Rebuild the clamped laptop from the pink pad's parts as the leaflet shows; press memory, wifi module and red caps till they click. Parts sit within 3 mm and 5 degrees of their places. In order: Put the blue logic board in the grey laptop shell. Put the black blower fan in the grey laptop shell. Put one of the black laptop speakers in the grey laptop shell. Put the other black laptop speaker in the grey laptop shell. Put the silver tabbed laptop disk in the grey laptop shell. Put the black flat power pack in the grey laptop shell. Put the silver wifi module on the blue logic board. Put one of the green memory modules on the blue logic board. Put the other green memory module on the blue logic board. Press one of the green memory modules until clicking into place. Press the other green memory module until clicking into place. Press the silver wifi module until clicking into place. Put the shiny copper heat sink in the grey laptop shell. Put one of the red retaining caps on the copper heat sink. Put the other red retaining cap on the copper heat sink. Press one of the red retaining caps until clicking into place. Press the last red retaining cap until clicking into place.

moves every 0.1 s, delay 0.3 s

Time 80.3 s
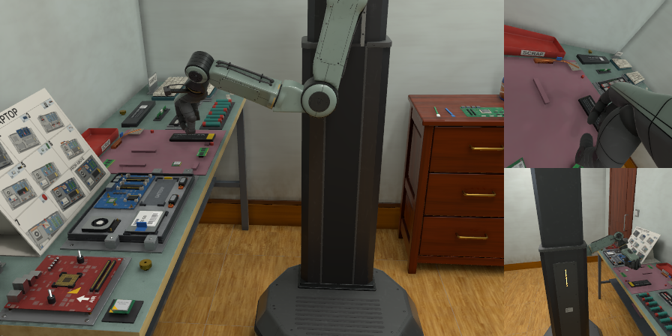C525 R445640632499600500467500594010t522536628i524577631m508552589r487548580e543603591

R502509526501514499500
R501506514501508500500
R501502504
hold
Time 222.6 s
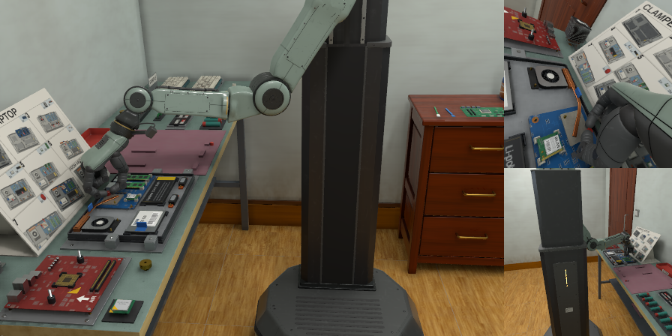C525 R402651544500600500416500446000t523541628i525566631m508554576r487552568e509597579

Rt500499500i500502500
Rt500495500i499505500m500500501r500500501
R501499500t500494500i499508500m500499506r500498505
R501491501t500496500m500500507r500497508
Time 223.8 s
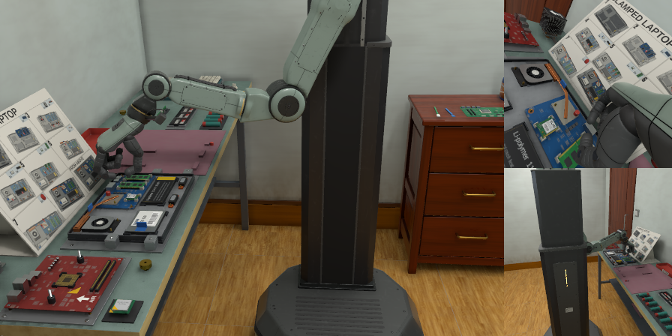C525 R409643555500600500405500467009t522536629i524576631m508553589r487548579e520603582

R534498551501533499500
R534499551501533499500
R534499552501533499500
R535500552501533499500
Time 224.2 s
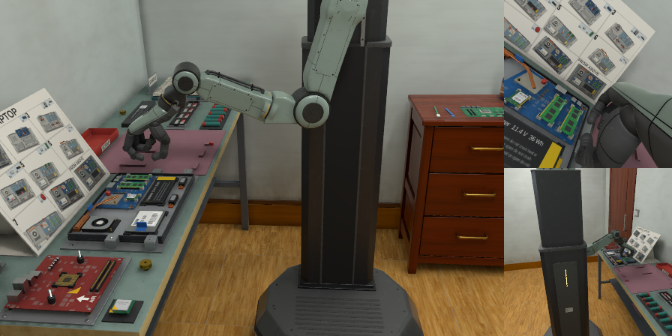C525 R426641579499600499402500521009t522536629i524576631m508553590r487549580e537609585

R535502552501533499500
R534502552501533499500
R534503552501534499500
R534504552501533499500
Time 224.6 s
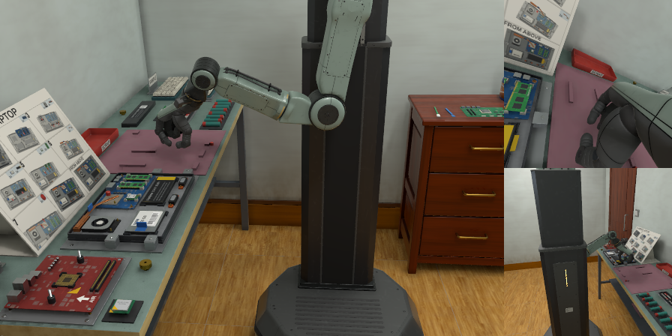C525 R441640601499600499424500565009t522536629i524576631m508553590r487549580e548612587

R533505550501532499500
R529506545501529499500
R525508539501525499500
R520510530501519499500
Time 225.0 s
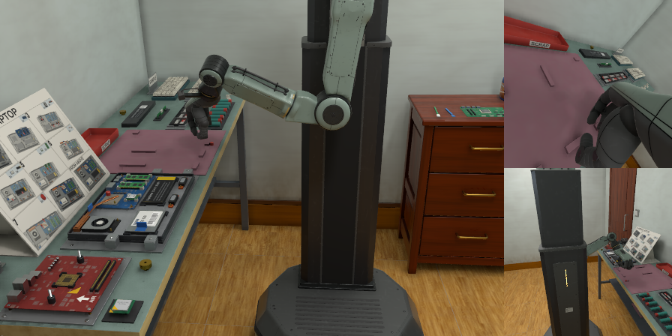C525 R455642621499600499459501591009t522536629i524576631m508553590r487549580e553612589

R514511521501514499500
R507508511501508499500
hold
R500500500
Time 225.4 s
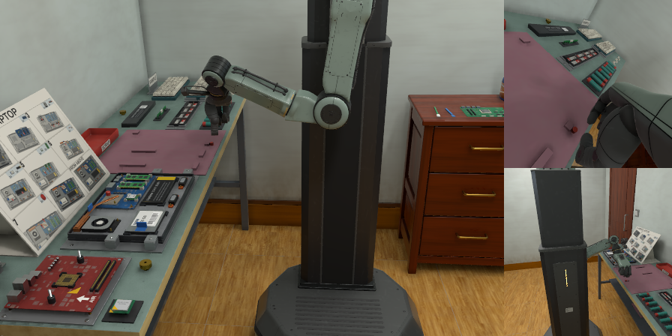C525 R467646638499600499497501600009t522536629i524576631m508553590r487549580e553612590

hold
R500501500501501500500
R495506499501508500500
R491512499500515500500
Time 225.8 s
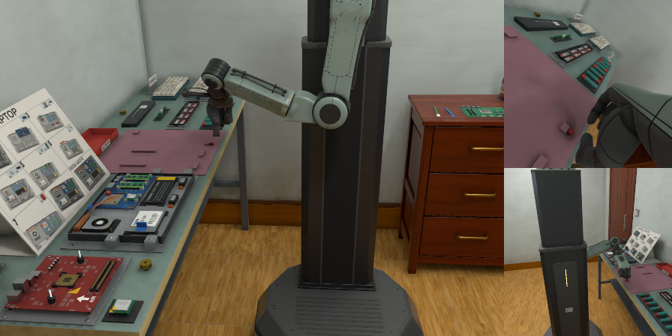C525 R468647640500600500502500600009t522536629i524576631m508553590r487549580e553612590

R491515499500518500500
R493515499500517499500
R497512499500510499500
R500508500500503500500
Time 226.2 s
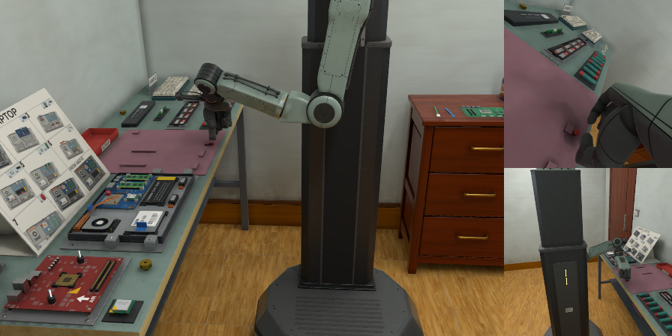C525 R466651640500600500517500599009t522536629i524576631m508553590r487549580e548612591

R501506500
R500505500
hold
hold
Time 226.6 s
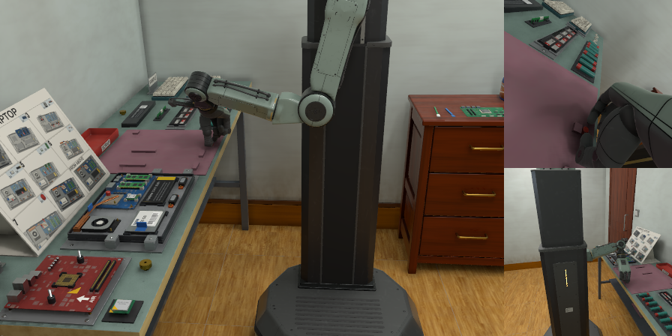C525 R464655640500600501529499596009t522536629i524576631m508553590r487549580e543611592

hold
hold
R501500500500494500500t500503500i500496500
R500500500500489500500t500504500i500495500
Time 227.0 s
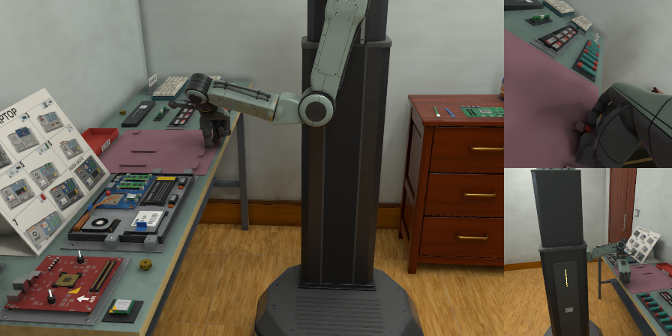C525 R464657639500600501529499596009t522536629i524576631m508553590r487549580e543611592

R501500501500489500500t500504500i500495500
R501500501500491500500i500494500
R500500500500494500500i501494500
Rt500502500i501494500
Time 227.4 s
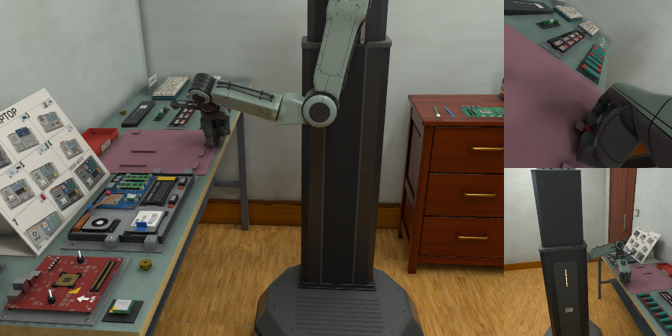C525 R464656640500600501519499598004t522539629i524572631m508553590r487549580e545611592

Rt500499500i500499499
Rt500502499i500498498m500500498r500500499
Rt501505497i501496497m500499496r500500496
hold
